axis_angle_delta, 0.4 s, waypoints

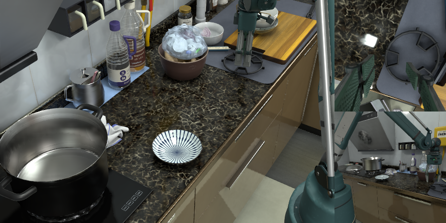R 6 -824 93, 1 1 -100, -42 -91 -1, 76. Camera 620 705 1099, -15 -77 -62, -98 20 -1

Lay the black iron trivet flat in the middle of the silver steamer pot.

position: 0.4 -0.1 -6.2; rotation: -0.64 0.47 0.61 0.9
